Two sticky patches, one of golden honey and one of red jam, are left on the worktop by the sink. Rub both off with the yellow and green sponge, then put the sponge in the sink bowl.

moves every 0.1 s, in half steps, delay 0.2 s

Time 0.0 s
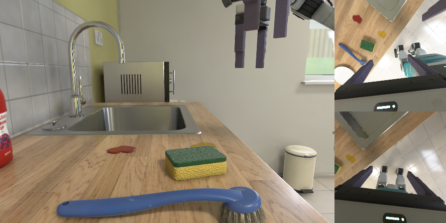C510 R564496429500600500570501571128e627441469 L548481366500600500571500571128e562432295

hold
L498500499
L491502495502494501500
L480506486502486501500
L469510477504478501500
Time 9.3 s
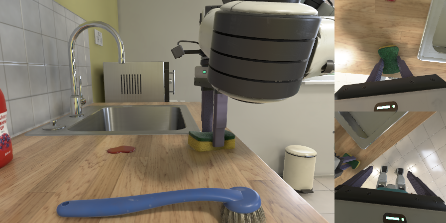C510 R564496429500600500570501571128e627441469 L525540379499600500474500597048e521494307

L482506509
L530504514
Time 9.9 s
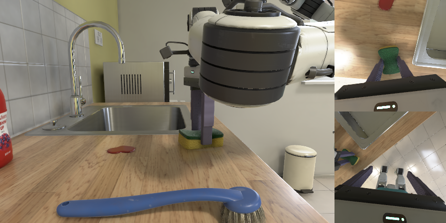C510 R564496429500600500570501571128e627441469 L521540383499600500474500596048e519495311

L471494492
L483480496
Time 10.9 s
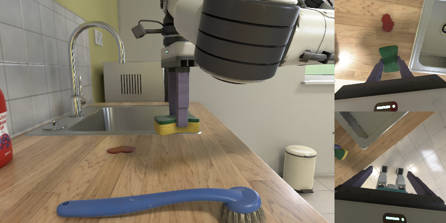C510 R564496429500600500570501571128e627441469 L503528379501600500474500597047e519489311

L407502484
L419500485
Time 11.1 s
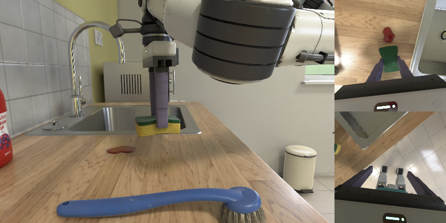C510 R564496429500600500570501571128e627441469 L489528377501600500474500597047e517489314

L444500490
L465500495
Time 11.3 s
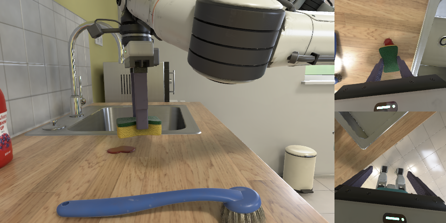C510 R564496429500600500570501571128e627441469 L482529375501600500474500597047e517489315

L483502499
hold
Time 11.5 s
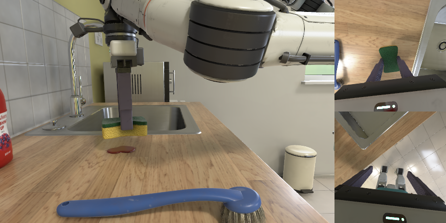C510 R564496429500600500570501571128e627441469 L475528374501600500474500597047e516489318

L500500500499500502500
hold
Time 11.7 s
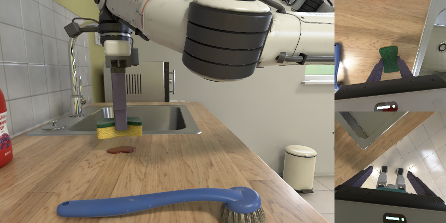C510 R564496429500600500570501571128e627441469 L473528374501600500474500597047e516489319

L500500500
L500502500
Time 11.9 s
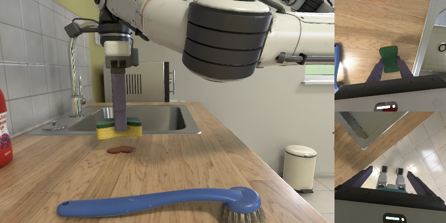C510 R564496429500600500570501571128e627441469 L473528374500600500474500597047e516489319

L500512500
L500524500
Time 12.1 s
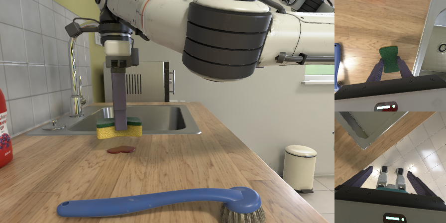C510 R564496429500600500570501571128e627441469 L473529374500600500474500597047e516489319

L500538500
L500548500
